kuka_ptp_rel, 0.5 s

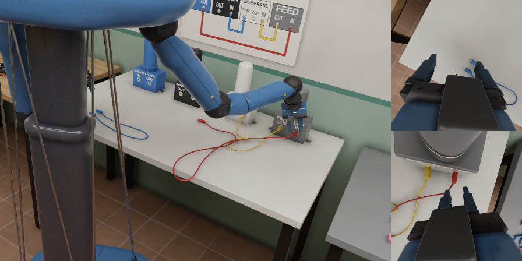R joints 59 34 71 5 -82 -56, 429 -750 892, 28 -29 -91, -8 -96 28, 31. L joints -5 -1 124 0 -98 4, 489 180 909, 42 -4 -91, -2 -100 3, 94. Torso joints 666. Base. Camera -1014 -411 1593, 88 4 -48, 10 -99 10

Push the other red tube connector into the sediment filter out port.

R: PTP_REL {A1 -0.31, A2 -4.07, A3 9.45, A4 -5.02, A5 -4.07, A6 -13.65}
L: PTP_REL {A1 0.01, A2 0.05, A3 -0.10, A4 0.01, A5 0.02, A6 -0.01}
